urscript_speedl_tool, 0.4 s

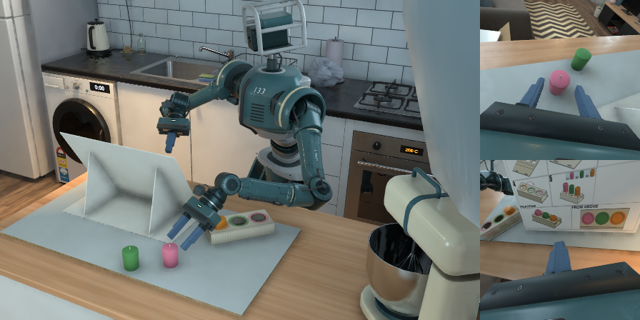R -243 722 1641, -12 57 -81, -99 1 15, 0. L -161 793 1182, -64 58 -51, -62 1 79, 60. Base. Camera 869, 0 42 91, 100 -1 0

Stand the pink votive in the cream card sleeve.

speedl(in_tool([0.000, 0.000, 0.000, 0.00, 0.00, 0.00]), a=5) # right
rq_move(255) # right
speedl(in_tool([0.011, 0.002, 0.064, 0.00, -0.01, 0.00]), a=5) # left
rq_move(126) # left
set_base([0.000, 0.000, 0.000])
